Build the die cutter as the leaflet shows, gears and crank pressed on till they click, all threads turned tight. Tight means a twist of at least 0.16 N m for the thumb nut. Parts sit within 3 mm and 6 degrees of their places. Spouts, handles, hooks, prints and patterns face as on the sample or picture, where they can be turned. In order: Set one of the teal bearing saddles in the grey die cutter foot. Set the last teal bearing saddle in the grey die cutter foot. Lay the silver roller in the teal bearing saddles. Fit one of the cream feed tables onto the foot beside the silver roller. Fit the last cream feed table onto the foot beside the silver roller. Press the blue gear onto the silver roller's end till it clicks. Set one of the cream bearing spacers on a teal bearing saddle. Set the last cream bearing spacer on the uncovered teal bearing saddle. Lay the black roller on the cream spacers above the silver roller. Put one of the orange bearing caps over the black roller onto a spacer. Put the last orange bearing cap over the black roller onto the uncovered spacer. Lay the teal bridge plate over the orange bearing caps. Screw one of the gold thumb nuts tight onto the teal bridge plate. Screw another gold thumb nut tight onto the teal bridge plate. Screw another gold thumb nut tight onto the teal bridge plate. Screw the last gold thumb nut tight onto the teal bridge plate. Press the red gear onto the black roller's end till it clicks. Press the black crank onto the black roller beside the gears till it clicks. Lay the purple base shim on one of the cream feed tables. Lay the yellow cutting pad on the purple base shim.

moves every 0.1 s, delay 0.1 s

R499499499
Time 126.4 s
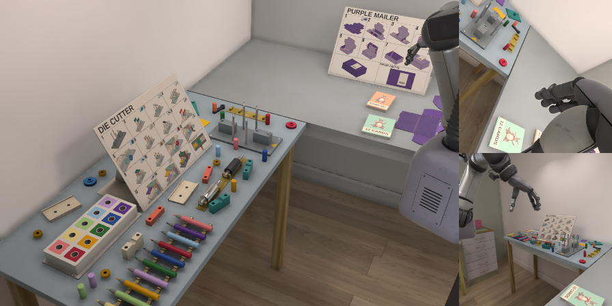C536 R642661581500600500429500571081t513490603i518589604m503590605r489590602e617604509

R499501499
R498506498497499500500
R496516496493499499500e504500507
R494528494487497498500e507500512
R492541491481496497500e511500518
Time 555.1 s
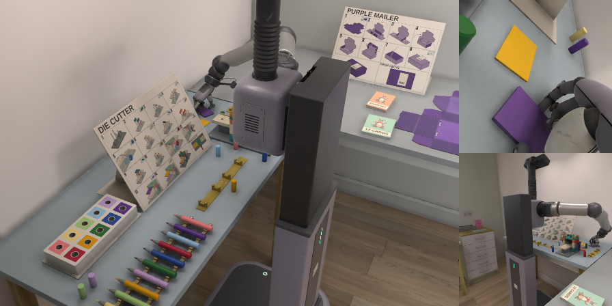C536 R473751664500600500421500438028t513511591i513566591m505536559r492534552e545669650

R500499499m500500497r500500498
R500495499t501507499r500500498
R500491499
R500488499m500500498r500500498
R500484499t500504499i501495499m500501498r500501498
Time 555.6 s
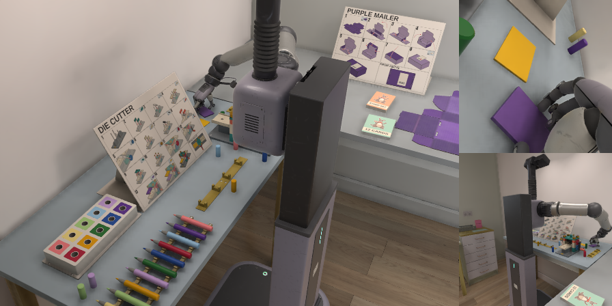C536 R473750664500600500421500438027t513512591i513566592m505536556r492534550e546668650

R500482499
R500477499t500506499i501493498r500501499
R500470499t500507499i501492498r500501499
R499463499
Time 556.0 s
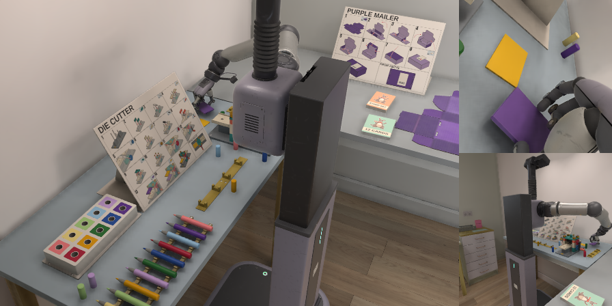C536 R473745664500600500421500438027t514512591i513566592m505537554r492535548e548667650

R499459499
R500458499
R500458499m500500499r500501499
R500462499
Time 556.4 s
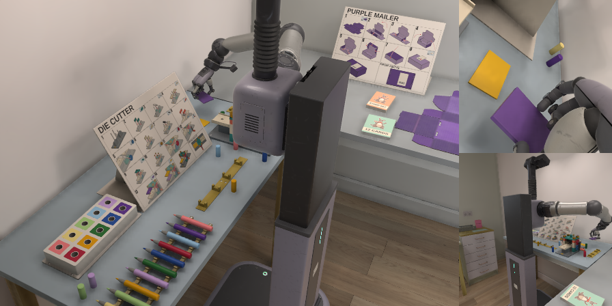C536 R473732664500600500421500438027t514512591i513566592m505537554r492536548e553665649

R500469499
R500479499
hold
hold
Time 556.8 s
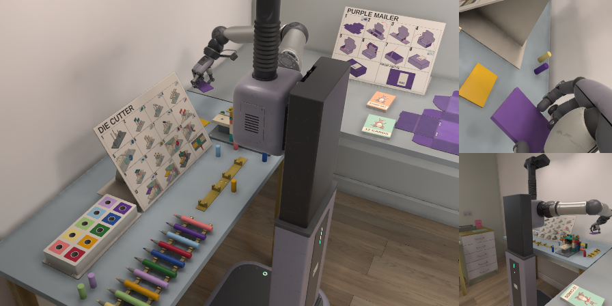C536 R473721664500600500421500438027t513512591i513566592m505537553r492536547e555664648

hold
hold
B497500500
B488499500
B476497500
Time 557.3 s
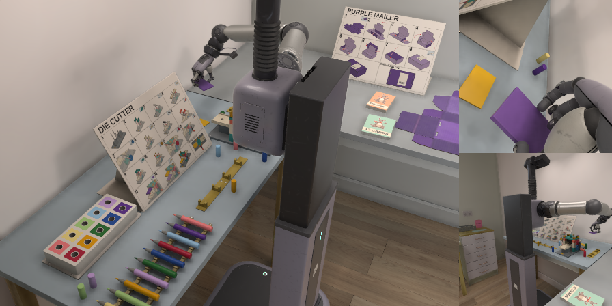C536 R473721664500600500421500438027t513512591i513566592m505537553r492536547e555664648

B462495500
B451494500
B442493499
B437493499
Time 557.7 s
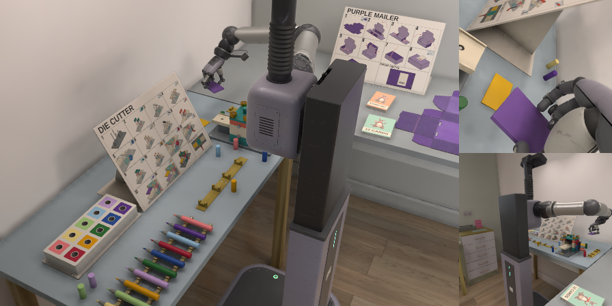C536 R486721659500600500421500438027t513512591i513566592m505537553r492536547e569665643

B433492500
B433492500
B436493500
R500499499 B442494499
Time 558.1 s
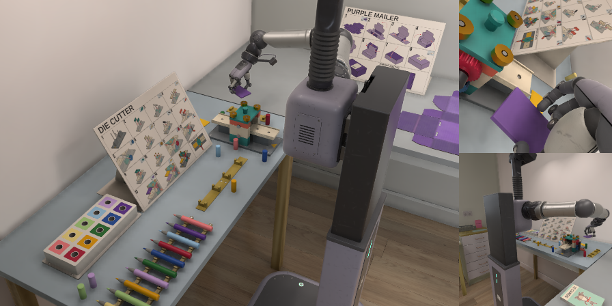C536 R512721649500600500421500438027t513512591i513566592m505537553r492536547e593664634

B450494500
B460495500
B472497500
B485498499
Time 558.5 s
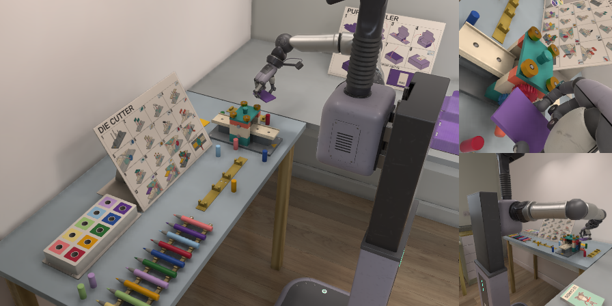C536 R532720641500600500421500438027t513512591i513566592m505537553r492536547e614664626

hold
hold
hold
hold
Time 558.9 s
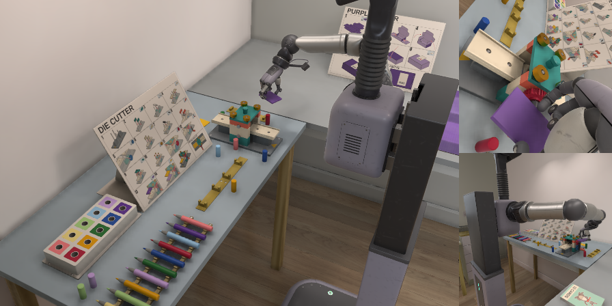C536 R536721640500600500421500439027t513512591i513566592m505537553r492536547e617664625

hold
hold
hold
R500499498
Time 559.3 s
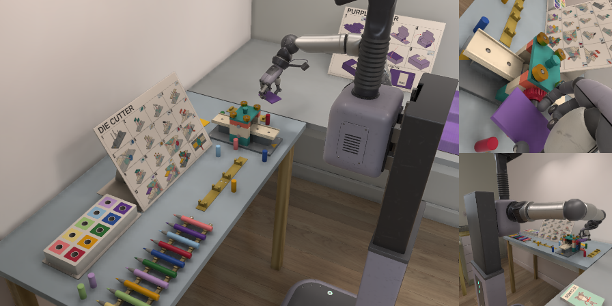C536 R536720640500600500421500439027t513512591i513566592m505537553r492536547e617664625

R502498492500498500500
R505497483500496500500
R508497472499493501500
R510499464498490501500
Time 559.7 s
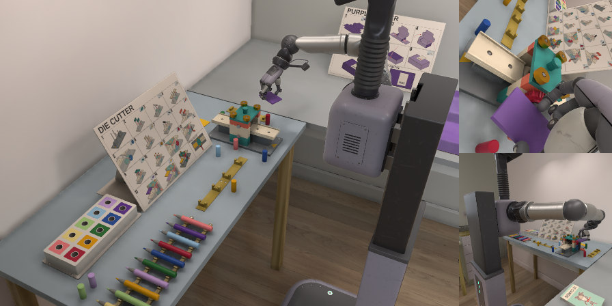C536 R536720639500600500422500438027t513512591i513566592m505537553r492536547e618665624

R510501459498488501500
R509504457498487500500
R506506457497487500500
R503509457497486500500
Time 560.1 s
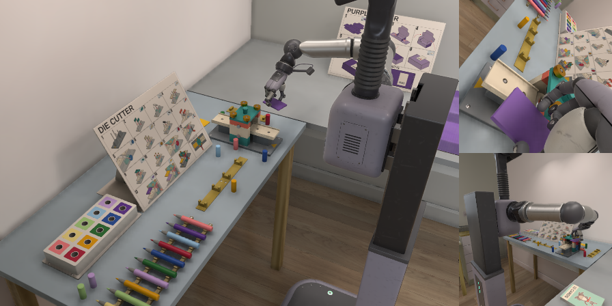C536 R539720626499600498431498428027t513512591i513566592m505537553r492536547e623667623

R497512459497487501500
R490516462497487501500
R480518472497487500500
R473520482498487500500
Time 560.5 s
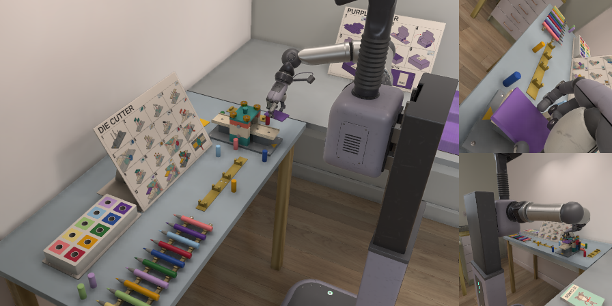C536 R539724613499600495442495418027t513512591i513566592m505537553r492536547e622667623

R473518491498490500500
R479515496499493500500
R488508498
hold
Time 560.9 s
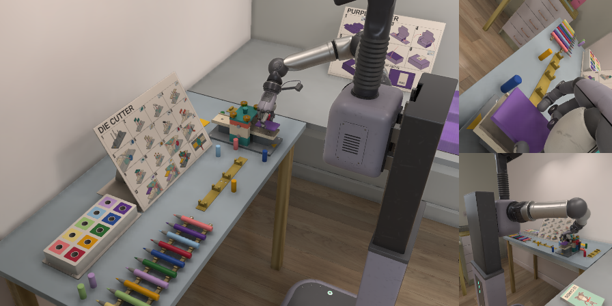C536 R531731608500600492453493412027t513512591i513566592m505537553r492536547e608663627

R498500499500500501500
hold
hold
hold
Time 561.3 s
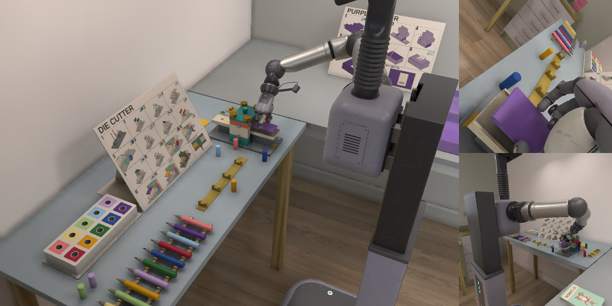C536 R530732608500600492454493411027t513512591i513566592m505537553r492536547e606663627

R500500499
R500502499501500501500i501491497
R501504498501500502500
R501506498501500502500
R501506498501500502500
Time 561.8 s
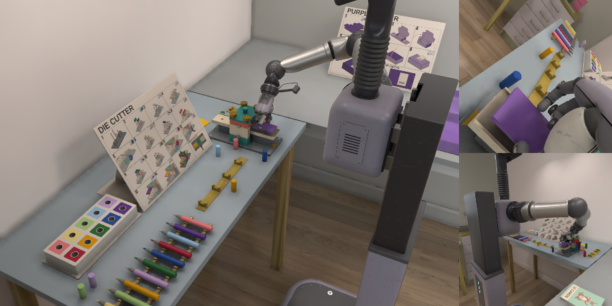C536 R530732608499600493454493411027t514512591i513566592m505537553r492536547e606663627

R500506499
R500505499
R500506499
R500506499
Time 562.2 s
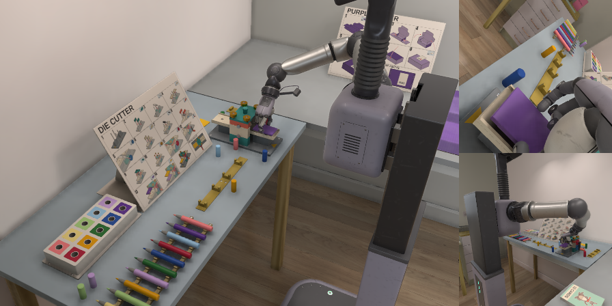C536 R530734608497600493454493411027t514512591i513566592m505537553r492536547e607663627

R500506499
R500499499
hold
hold
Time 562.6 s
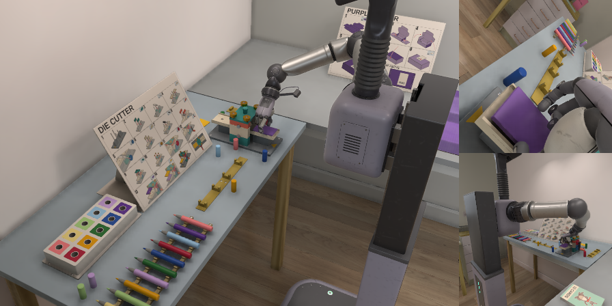C536 R530735608496600494454493411028t514511591i513566591m505537553r492536547e606664627

hold
hold
hold
R499497500
R499494500
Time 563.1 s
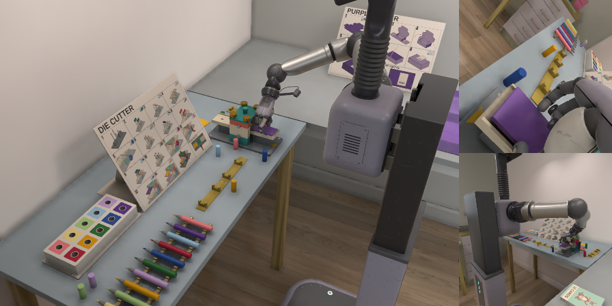C536 R530735608497600494454493411027t514511591i513565591m505537553r492536547e607663627

hold
R500496499
hold
hold
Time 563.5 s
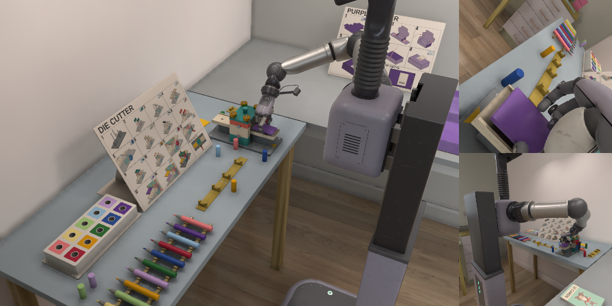C536 R530734608497600493454493411028t514511591i513565591m505537553r492536547e607663627

hold
R500500499
R500502498500499500500t499508498
R499504498500498500500
R499505498
R499506499
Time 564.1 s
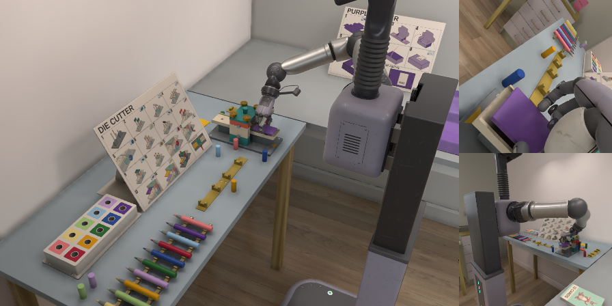C536 R530734608497600493455493411027t513512591i513566592m505537553r492536547e606663627

R500506499
R500499499
hold
hold
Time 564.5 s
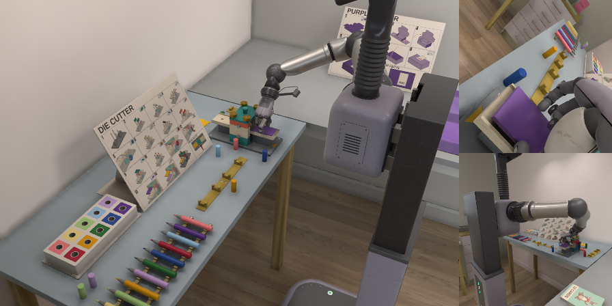C536 R530735607496600493456492411027t513512591i513566591m505537553r492536547e606663627

hold
hold
hold
R500497499
R500494499
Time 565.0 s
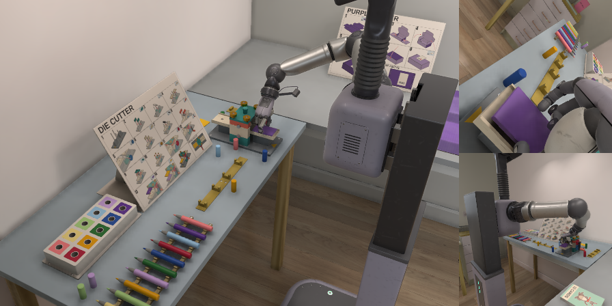C536 R530735607497600493456493411027t513512591i513566591m505537553r492536547e606663627

hold
R500496499
hold
hold
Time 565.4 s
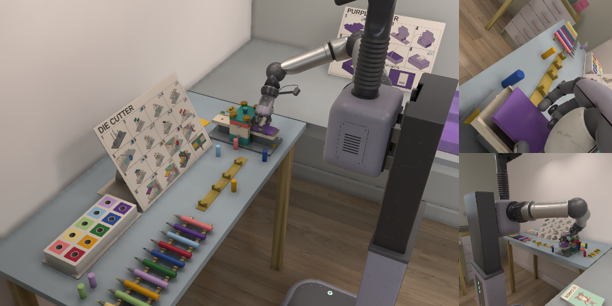C536 R530734607497600493456493411027t513512591i513566592m505537553r492536547e606663627

hold
R500500500500501500500
R501502500500502500500
R501504500
R501505499
R500505499
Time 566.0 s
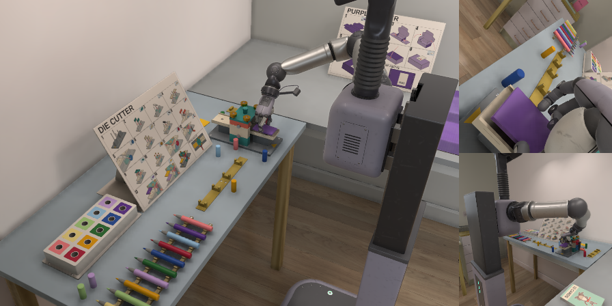C536 R530734608497600493455493411027t513512591i513566592m505537553r492536547e607663627

R500505499
R500499499
hold
hold
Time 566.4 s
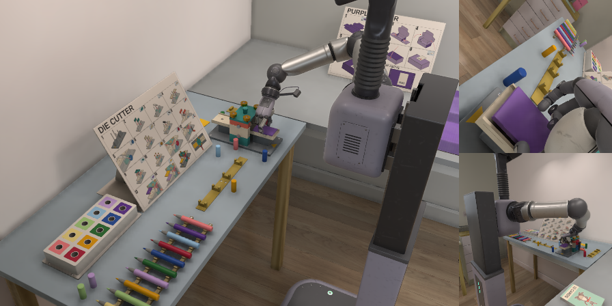C536 R530735608496600493454492411027t513512591i513566591m505537553r492536547e606663627

hold
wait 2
R499497499
R499494499
hold
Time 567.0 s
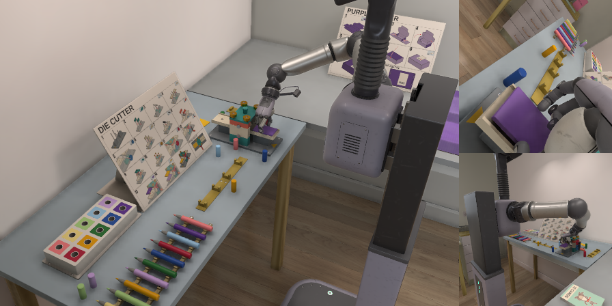C536 R530735608497600493454493411027t513512591i513566591m505537553r492536547e607663627

R500496499
hold
hold
hold
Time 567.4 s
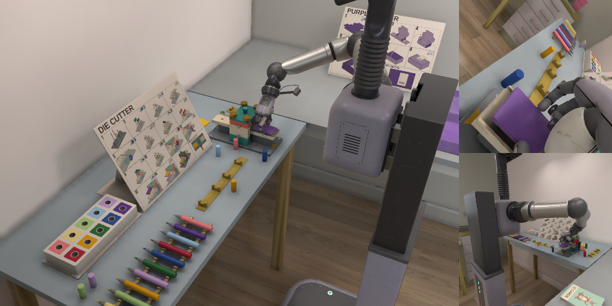C536 R530734608497600493454493411027t513512591i513566592m505537553r492536547e607663627

R500501499
R500504499
R500506499
R500507499
R500506499
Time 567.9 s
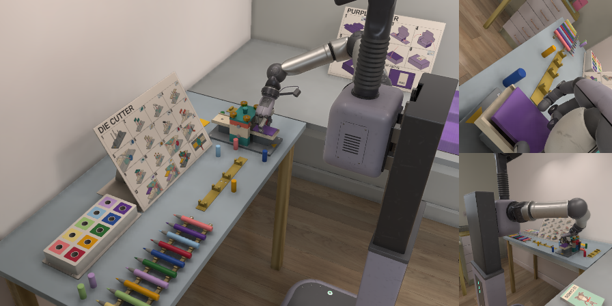C536 R530735608497600493454492411027t513512591i513566591m505537553r492536547e607663627

R500499499
hold
hold
hold
